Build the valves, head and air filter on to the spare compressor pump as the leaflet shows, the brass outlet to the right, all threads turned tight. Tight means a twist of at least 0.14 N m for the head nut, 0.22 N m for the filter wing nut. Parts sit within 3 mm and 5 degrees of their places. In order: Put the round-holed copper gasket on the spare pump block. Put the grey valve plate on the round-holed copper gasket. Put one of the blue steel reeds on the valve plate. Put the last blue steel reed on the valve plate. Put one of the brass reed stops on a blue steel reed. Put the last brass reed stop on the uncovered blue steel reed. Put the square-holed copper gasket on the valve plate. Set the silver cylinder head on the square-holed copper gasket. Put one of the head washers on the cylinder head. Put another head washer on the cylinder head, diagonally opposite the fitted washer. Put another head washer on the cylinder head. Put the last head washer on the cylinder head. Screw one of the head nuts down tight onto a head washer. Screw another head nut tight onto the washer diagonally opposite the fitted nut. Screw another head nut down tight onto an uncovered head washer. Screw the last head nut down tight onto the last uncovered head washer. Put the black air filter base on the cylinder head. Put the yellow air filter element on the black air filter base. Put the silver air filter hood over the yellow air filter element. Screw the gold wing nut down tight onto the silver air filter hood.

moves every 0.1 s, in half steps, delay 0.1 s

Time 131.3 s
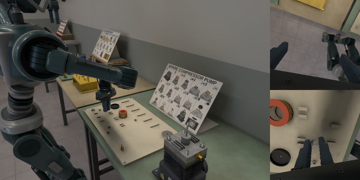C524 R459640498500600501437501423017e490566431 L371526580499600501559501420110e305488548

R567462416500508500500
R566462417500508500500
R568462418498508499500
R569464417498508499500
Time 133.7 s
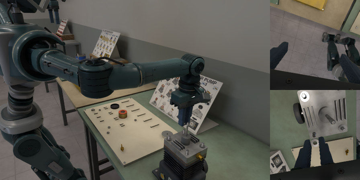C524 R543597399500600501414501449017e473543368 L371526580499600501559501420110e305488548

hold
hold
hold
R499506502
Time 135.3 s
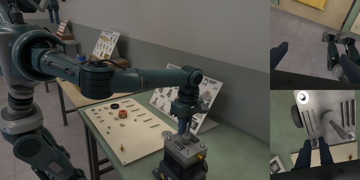C524 R543606398501600500414501449017e474544368 L371526580499600501559501420110e305488548

R500502500
hold
R500498500
R499480502
R494464508500496500500
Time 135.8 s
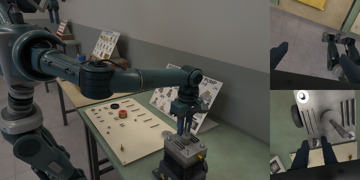C524 R543606398501600500414501449026e474544368 L371526580499600501559501420110e305488548

R471474534500488500500
R447498562500478500500
R432518577500472500500
R428524580500470500500
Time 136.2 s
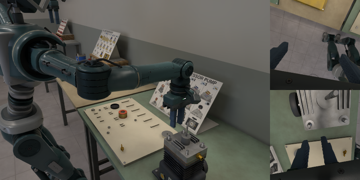C524 R538602405502600500419501442026e472544366 L371526580499600501559501420110e305488548

R427526581501470503500
R426526583501470503500
R426526583501468503500
R426526583500468500500
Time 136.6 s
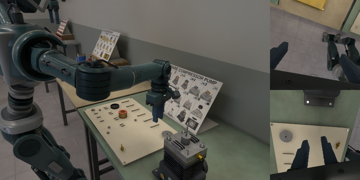C524 R521608424501600500435501424026e472544366 L371526580499600501559501420110e305488548

R428526584502470501500
R429526582501470503500
R427526581499470502500e535508541
R427526581500470500500
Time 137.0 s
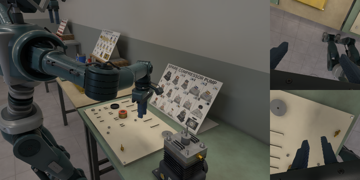C524 R505613441501600500454500411026e476547371 L371526580499600501559501420110e305488548

R429524582502470501500
R426526583501468503500
R429526582500470500500
R429526582500470500500
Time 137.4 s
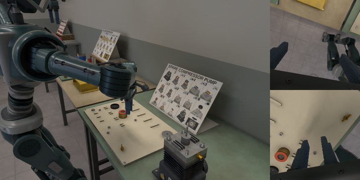C524 R492618456501600500472500404026e484550382 L371526580499600501559501420110e305488548

R428526580500470500500
R427526581500470500500
R429524582502470501500
R429524582502468501500e515522603
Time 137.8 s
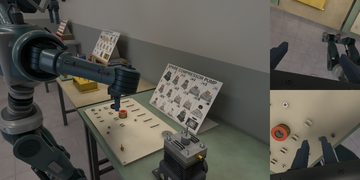C524 R475624475501600500496500400026e490556400 L371526580499600501559501420110e305488548

R429526582500468500500e508526604
R429526582500470500500e499526608
R429526582501470503500
R429526582502470501500
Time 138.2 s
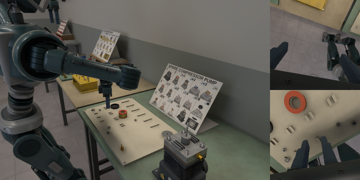C524 R461629490501600500516500401026e492562422 L371526580499600501559501420110e305488548

R429526582500470500500
R429526582500470500500
R434524578502472501500
R437522571502474501500
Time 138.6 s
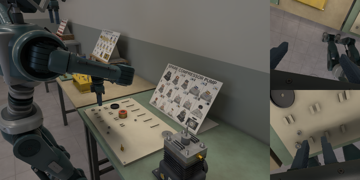C524 R445635510500600499539499408026e486567445 L371526580499600501559501420110e305488548

R453516554502480501500
R470510536502486501500
R486506518
R494502506
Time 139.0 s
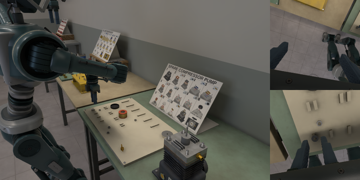C524 R436638520500600500551500414026e479570458 L371526580499600501559501420110e305488548

hold
R500498500500498500500
hold
R500500500
R500502500501502498500
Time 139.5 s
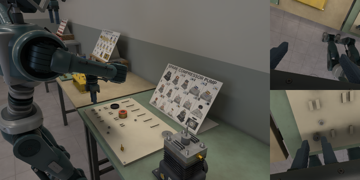C524 R435638520500600500551500414026e479570459 L371526580499600501559501420110e305488548

R498506499504504488500
R496510498505506478500
R495512497506506472500
R493514496506506467500
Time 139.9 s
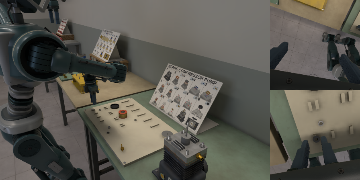C524 R435639520507600502549498413026e478570461 L371526580499600501559501420110e305488548

R493514496509508466500
R492514498509508466500
R495512497509508466500
R495512497509506466500
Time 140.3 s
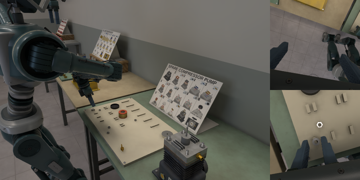C524 R433642519531595507543492410026e472571467 L371526580499600501559501420110e305488548

R495512497511506467500
R494512499510506469500
R500518500509504475500
R509524500507504483500
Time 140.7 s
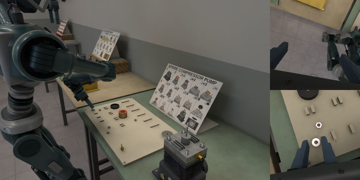C524 R432644519550586511537490408026e464574474 L371526580499600501559501420110e305488548

R513522500
R511516501
hold
hold
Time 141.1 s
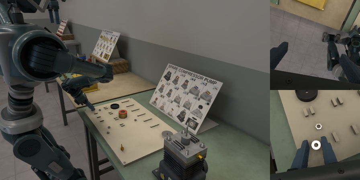C524 R434649519559580513534490406026e461576475 L371526580499600501559501420110e305488548

hold
R500502500
R502504501
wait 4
R500500500
R492488498499498502500
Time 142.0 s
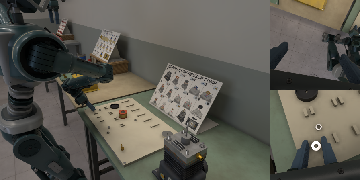C524 R434649519558580513534490406026e461576475 L371526580499600501559501420110e305488548

R483472498496498507500
R487468500492496519500
R496476500489494528500
R504484500488494535500e544488464
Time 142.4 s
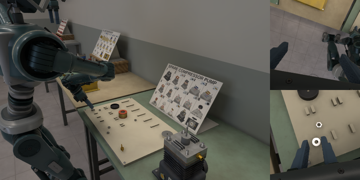C524 R432645519553584512536490407026e463573475 L371526580500600501559501420110e305488548

R508488502488494535500
R510490503490492536500
R509488505490492536500
R510486503490492536500
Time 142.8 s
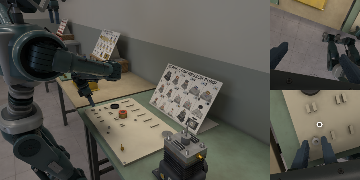C524 R434641519528596506545493411026e472571467 L371526580499600501559501420110e305488548

R508486502493492535500
R507488504495494531500
R505490503495496527500
R504496502496496516500
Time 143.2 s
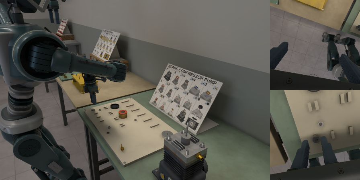C524 R435638520504600502550499413026e478569460 L371526580499600501559501420110e305488548

hold
R500500500
hold
R498502499
R491518495
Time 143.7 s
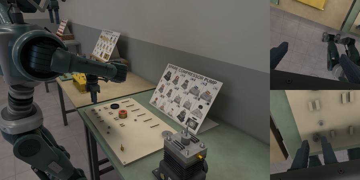C524 R436638520500600500551501414026e479569459 L371526580499600501559501420110e305488548

R482534491
R485544490
R492546494
R496536498
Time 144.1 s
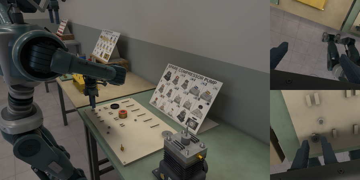C524 R433645518500600500551500414026e477573459 L371526580499600501559501420110e305488548

R498522499
R500510500
hold
hold
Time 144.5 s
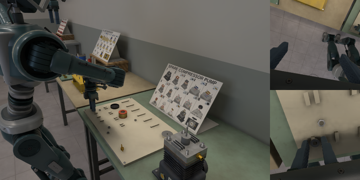C524 R433649518500600500551500414026e476575459 L371526580499600501559501420110e305488548

hold
R500500500500500500497
R500500500500500500496
R500500500500500500497
hold
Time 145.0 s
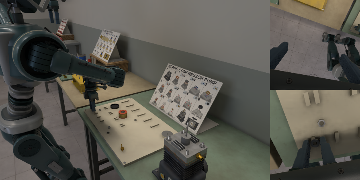C524 R433649518500600500551500414021e476575459 L371526580499600501559501420110e305488548

R500500500500500500497
hold
R500500500500500500497
hold
hold
hold
R500500500500500500505
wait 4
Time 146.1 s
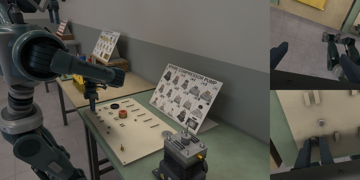C524 R433649518500600500551500414018e476575459 L371526580499600501559501420110e305488548

hold
R500500500500508500500
R500500500500522500500
R500500500498532499500
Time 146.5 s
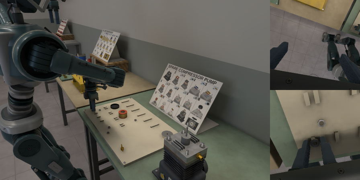C524 R433649518500600500550500413024e476575459 L371526580499600501559501420110e305488548

R500500500498536499500
R498500499501536498500
R500500500501534498500
R500500500500526500500
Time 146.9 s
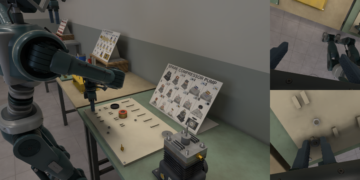C524 R433649518500600500527500404024e475577458 L371526580499600501559501420110e305488548

R500500500500514500500
hold
R500500500
hold
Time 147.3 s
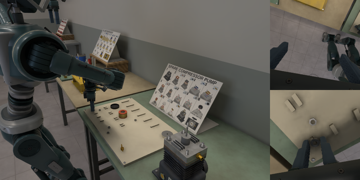C524 R433649518500600500515500401024e475578458 L371526580499600501559501420110e305488548

R500500500500500500497
R500500500500500500496
hold
R500500500500500500497
hold
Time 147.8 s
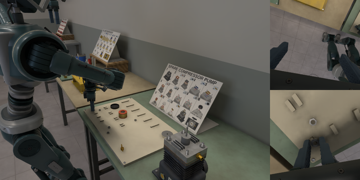C524 R433649518500600500515500401020e475578458 L371526580499600501559501420110e305488548

R499500497500500500497
hold
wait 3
R502478496
R507456488497502501500
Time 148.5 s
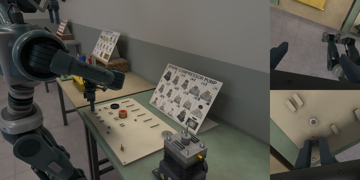C524 R433649519500600501515501401017e475578458 L371526580499600501559501420110e305488548

R527448462500508500500
R545452436500516500500
R560458416500520500500e550478406
R563462411500520500500e544478396
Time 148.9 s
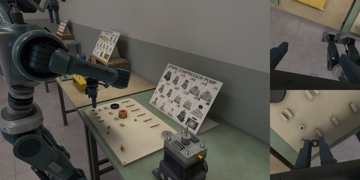C524 R439639509500600501508501400017e482573450 L371526580499600501559501420110e305488548

R564464409500520500500
R563462411500522500500
R564462409497522501500
R564464409497522501500
